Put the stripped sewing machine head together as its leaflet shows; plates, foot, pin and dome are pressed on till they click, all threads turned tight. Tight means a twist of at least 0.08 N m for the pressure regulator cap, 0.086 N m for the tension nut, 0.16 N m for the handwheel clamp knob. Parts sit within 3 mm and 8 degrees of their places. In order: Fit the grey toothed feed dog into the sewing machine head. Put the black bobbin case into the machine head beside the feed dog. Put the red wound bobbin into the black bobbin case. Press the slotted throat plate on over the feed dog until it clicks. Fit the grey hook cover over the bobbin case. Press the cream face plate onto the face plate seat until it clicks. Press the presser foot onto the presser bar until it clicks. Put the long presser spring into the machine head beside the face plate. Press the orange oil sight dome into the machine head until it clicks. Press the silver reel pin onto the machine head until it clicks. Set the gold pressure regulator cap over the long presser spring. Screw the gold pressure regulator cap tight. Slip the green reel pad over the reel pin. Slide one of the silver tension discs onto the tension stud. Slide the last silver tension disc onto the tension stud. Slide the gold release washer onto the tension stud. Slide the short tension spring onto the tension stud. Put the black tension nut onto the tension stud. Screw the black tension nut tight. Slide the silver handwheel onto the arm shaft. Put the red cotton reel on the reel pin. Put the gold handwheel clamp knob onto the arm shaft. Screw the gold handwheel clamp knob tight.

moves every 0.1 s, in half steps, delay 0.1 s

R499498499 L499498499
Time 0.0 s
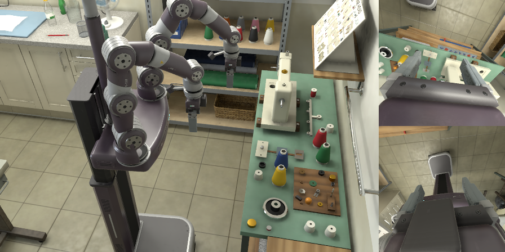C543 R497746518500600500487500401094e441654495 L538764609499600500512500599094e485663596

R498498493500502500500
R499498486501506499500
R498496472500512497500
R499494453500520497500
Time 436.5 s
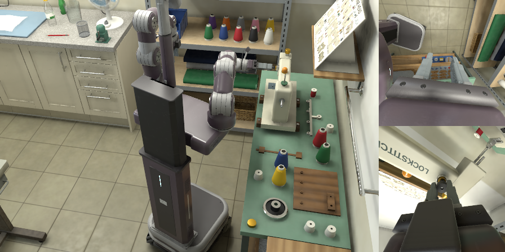C543 R604801688597499477519554582024e538762647 L469780688504599513537487592044e446692622

R501500499601500477500e500508497
R501500499599500478500
R501500499601500477500
R501500499592500480500
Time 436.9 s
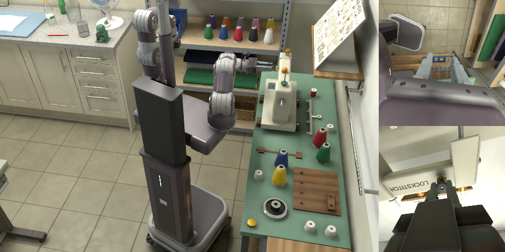C543 R604801688597499477522478595024e537764645 L469780688504599513537487592044e446691623

R501500499556500488500
R501500499520500496500
hold
R501500499500500500500
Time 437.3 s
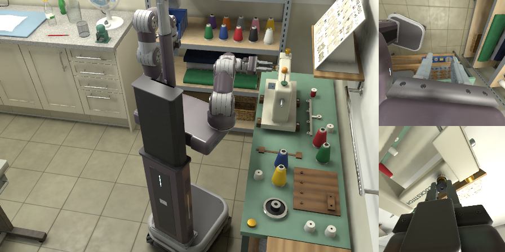C543 R604801688597499477520454587024e537765645 L469780688504599513537487592044e446691622

R501500499500500500511
hold
hold
hold
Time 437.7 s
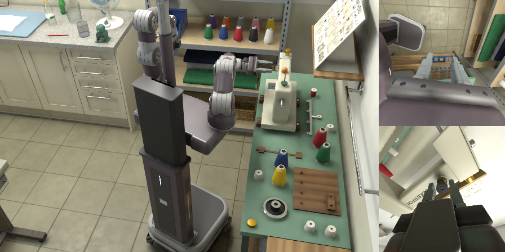C543 R605801688597499477520454587035e537765645 L469781688504599513537487592044e446691622

R500498497493500502500
R500498497457500510500
R500498497416500519500
R500498497399500523500
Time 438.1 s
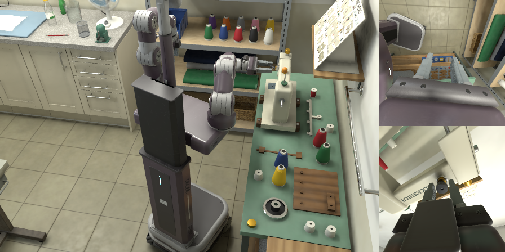C543 R604801688597499477522476595035e538764645 L469780688504599513537487592044e446691622

R499498499395500525500
R499498499394500523500
R500498497394500523500
R501498499394500523500
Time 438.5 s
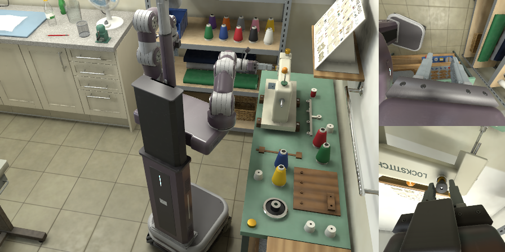C543 R604801688597499477519562576035e538761648 L469780688504599513537487592044e446691622

R501498499394500523500
R500500497395500525500
R500498497395500525500
R500498497397498523500
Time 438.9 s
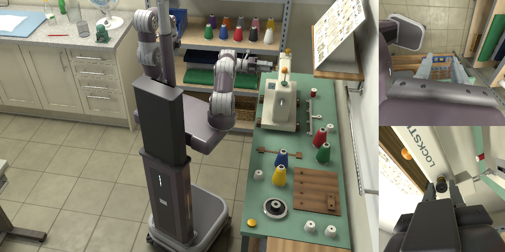C543 R604801689597499477503600507035e538759649 L469780688504599513537487592044e446691622

R500498497394500523500
R500498497394500523500
R500500497397500523500
R500498497397500523500
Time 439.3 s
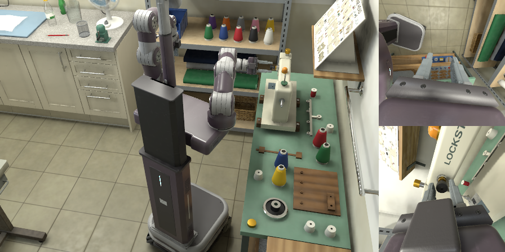C543 R604801689597499477486574434035e538757650 L469780688504599513537487592044e446691622

R500498497394500523500
R500498497395500525500
R500498497397500523500
R500498497395500522500
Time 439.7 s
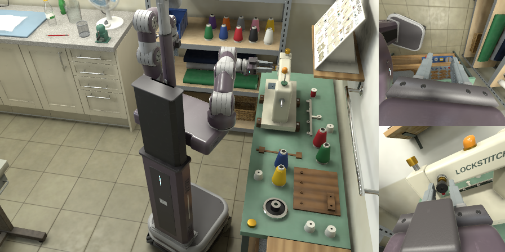C543 R604801688597499478478511403035e538756651 L469780688504599513537487592044e446691622

R500500497395500522500
R500500497394502523500
R500498497395502525500
R500498497394500523500
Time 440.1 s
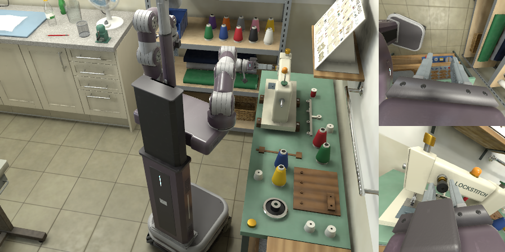C543 R604801688597499477482435426035e538756652 L469780688504599513537487592044e446691622

R500498497395500522500
R500498497397500523500
R500498497395500525500
R501498499394500523500
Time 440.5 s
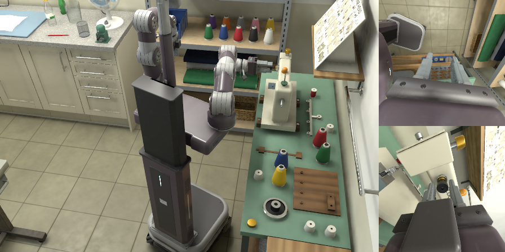C543 R604801688598499478498400496035e539755652 L469780688504599513537487592044e446691622

R500498497399500520500
R500498497429500514500
R500498497459500510500
R500498497483500504500
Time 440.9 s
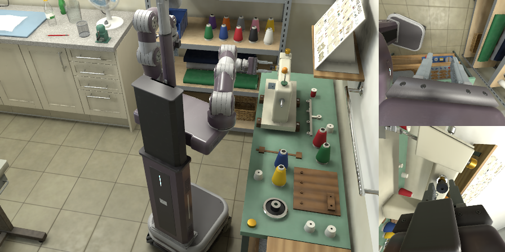C543 R604801688598499478512419558035e539754652 L469780688504599513537487592044e446691622

hold
R500498497500500500500
R500498497500500500465
hold
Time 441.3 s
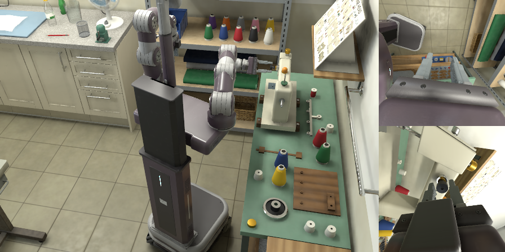C543 R604801688598499478512420559035e539754652 L469780688504599513537487592044e446691622

hold
hold
R500500497507500498500
R500500497543500490500
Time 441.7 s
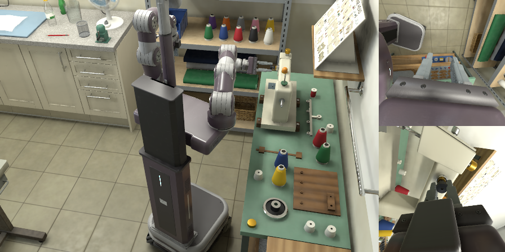C543 R604801688598499478512419558025e539754652 L469780688504599513537487592044e446691622

R501500499580500482500
R501500499596500479500
R501500499599500478500
R501500499599500478500
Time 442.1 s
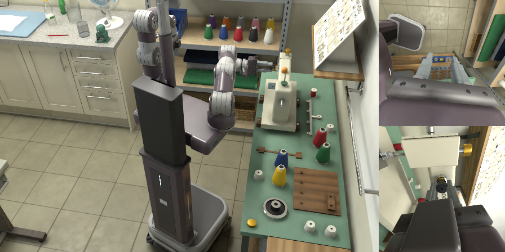C543 R604801688597499478499400504025e539755652 L469780688504599513537487592044e446691622

R501500499599500478500
R501500499601500477500
R501500499602500478500
R501500499599500478500
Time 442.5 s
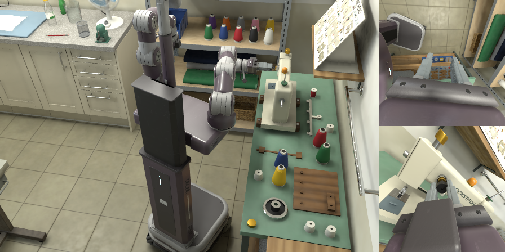C543 R604801688597499477484426434025e539755652 L469780688504599513537487592044e446691623

R501500499599500478500
R501500499601500477500
R501500499601500477500
R501500499599500478500
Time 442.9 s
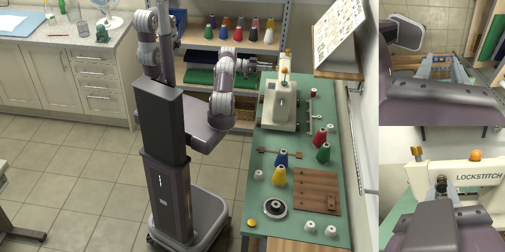C543 R604801688597499477477504403025e538756651 L469780688504599513537487592044e446691622

R501500499601500477500
R501500499601500477500
R501500499599500478500
R501500499599500478500
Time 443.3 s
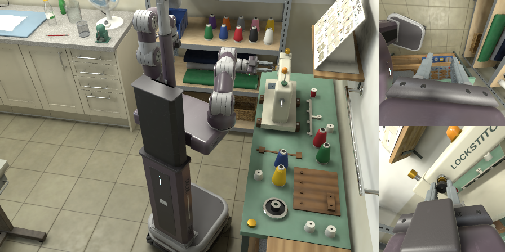C543 R604801688597499477485573433025e538757650 L469780688504599513537487592044e446691622

R501500499601500477500
R501500499601500477500
R501500499599500478500
R501500499599500478500
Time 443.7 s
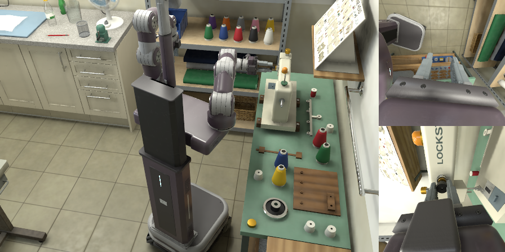C543 R604801688597499477499600493025e538758649 L469780688504599513537487592044e446691623

R501500499601500477500
R501500499601500477500
R501500499601500477500
R501500499601500477500
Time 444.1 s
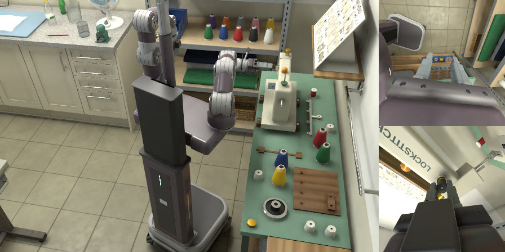C543 R604801688597499477515576563025e538760648 L469780688504599513537487592044e446691623

R501500499601500477500
R501500499601500477500
R501500499599500478500
R501500499601500477500
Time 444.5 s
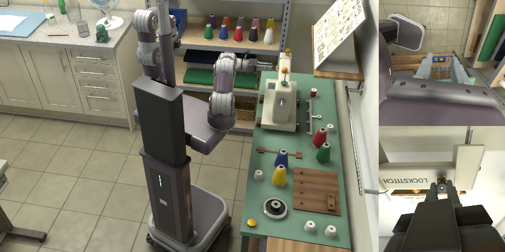C543 R605801688597499478522508597025e538762646 L469780688504599513537487592044e446691623

R501500499592500477500
R501500499560500486500
hold
hold
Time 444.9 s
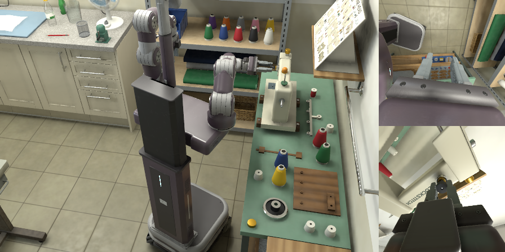C543 R605801688597499477519454587025e537765644 L469780688504599513537487592044e446691622

hold
R501500499500500500510
hold
hold
hold
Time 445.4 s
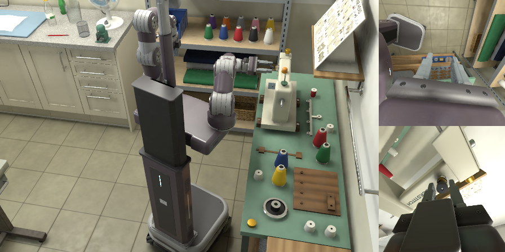C543 R605801688597499477519454586035e538765645 L469780688504599513537487592044e446691622

R500496497476500506500
R500496497439500515500
R500498497413500519500
R501498499406500521500
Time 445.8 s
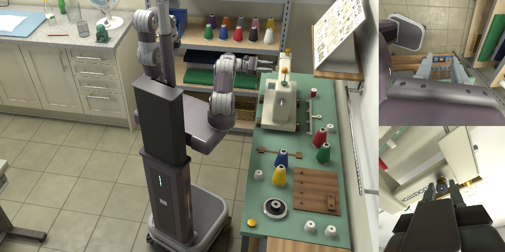C543 R605801688597499477522475594035e538764645 L469780688504599513537487592044e446691622

R501498499404500521500
R500498497404500521500
R500500497404500521500
R500500497404500521500
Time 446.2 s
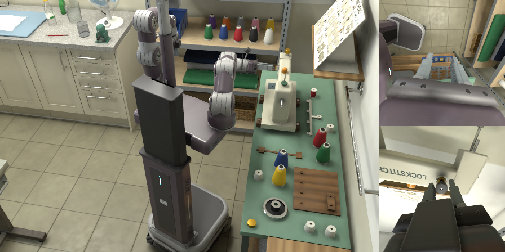C543 R605801688597499477520547586035e538761647 L469780688504599513537487592044e446691622

R500498497404500521500
R499498499404500521500
R499498499404500521500
R500498497405500523500
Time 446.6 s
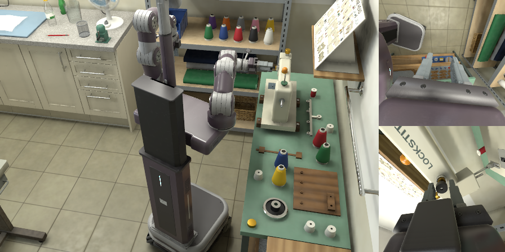C543 R605801688597499477506597522035e538759649 L469780688504599513537487592044e446691622

R500498497404500521500
R500498497404500521500
R500498497404500521500
R500498497404500521500
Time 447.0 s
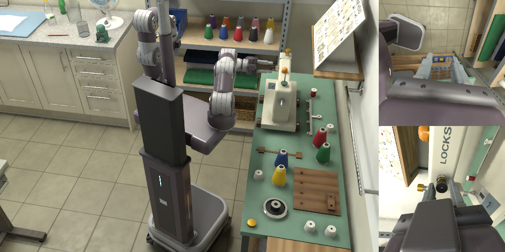C543 R605801688597499477492591459035e538758650 L469780688504599513537487592044e446691622

R501498499404500521500
R500500497405500523500
R500500497402500523500
R500498497404500521500
